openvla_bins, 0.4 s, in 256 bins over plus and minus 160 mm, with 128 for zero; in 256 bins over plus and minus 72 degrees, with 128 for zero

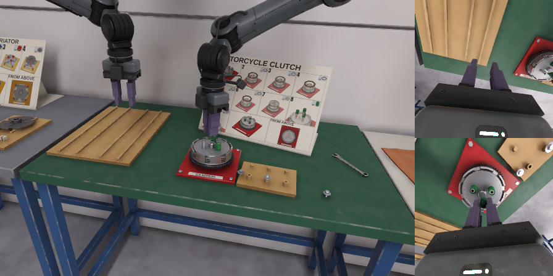R 10 -23 845, -3 89 46, 54 40 -74, 16. L -247 -112 872, -3 88 46, 99 9 -9, 32. Base. Camera 488, 3 -89 -46

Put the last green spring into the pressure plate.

114 129 126 128 128 128 0 128 128 128 128 128 128 86 128 128 128
